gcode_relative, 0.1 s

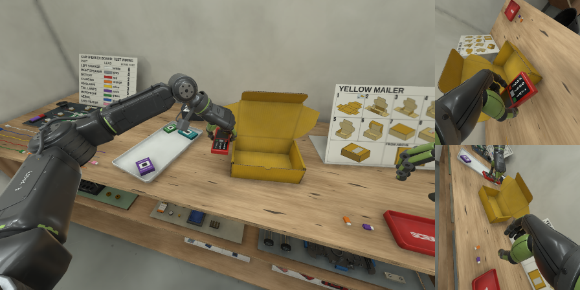R 412 -293 220, 20 3 -98, 64 75 16, 37, tips 16 21 125, 20 72 125, 4 72 125, -12 73 122, -27 75 109. L 563 142 132, 33 7 -94, -15 99 1, 34, tips 16 -13 125, 15 -78 125, 6 -45 63, -10 -43 56, -22 -42 51. Base. Head 16 39. Camera 104 23 484, 75 22 -63, 28 -96 0

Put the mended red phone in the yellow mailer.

T2 G91 G1 X4.6 Y-19.9 Z-2.2 A0.2 B-0.1 C-0.1 S18.8
